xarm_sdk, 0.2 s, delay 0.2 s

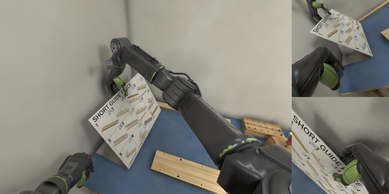R 612 -167 1048, -28 -28 -92, 57 72 -40, 41, tips 15 18 124, 21 75 125, 4 74 125, -12 75 121, -27 76 109. L 380 37 938, 21 -16 -97, -79 55 -26, 0, tips 21 -44 80, 17 -48 124, 6 -44 75, -10 -40 67, -22 -38 60. Base. Camera 100 -39 1448, 69 -35 -63, -45 -89 0
right.set_servo_cartesian([612.3, -166.7, 1048.4, -156.4, -2.4, 140.5])
right.set_gripper_position(367)
right.move_thumb(15.0, 18.3, 124.0)
right.move_index(20.8, 75.1, 125.0)
right.move_middle(4.2, 74.4, 125.1)
right.move_ring(-12.4, 74.6, 121.4)
right.move_little(-27.4, 76.1, 108.8)
left.set_servo_cartesian([380.2, 36.5, 938.2, -164.9, -0.8, -125.0])
left.set_gripper_position(0)
left.move_thumb(21.2, -43.7, 80.4)
left.move_index(17.3, -47.6, 124.5)
left.move_middle(6.3, -43.9, 74.5)
left.move_ring(-9.7, -40.0, 66.6)
left.move_little(-21.9, -38.3, 60.0)
base.move(0.0, 0.0, 0.0)

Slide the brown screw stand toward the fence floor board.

right.set_servo_cartesian([611.4, -168.1, 1064.5, -156.5, -2.4, 140.5])
right.set_gripper_position(358)
right.move_thumb(15.0, 19.3, 124.0)
right.move_index(20.8, 74.2, 125.0)
right.move_middle(4.3, 74.9, 124.9)
right.move_ring(-12.2, 75.5, 121.4)
right.move_little(-27.3, 76.8, 108.7)
left.set_servo_cartesian([380.3, 36.4, 938.2, -164.9, -0.7, -125.0])
left.move_thumb(21.2, -43.7, 80.3)
left.move_index(17.2, -48.4, 124.7)
left.move_middle(6.6, -43.6, 75.1)
left.move_ring(-9.6, -39.7, 66.7)
left.move_little(-22.4, -38.1, 60.3)
base.move(-0.2, 0.0, 0.0)
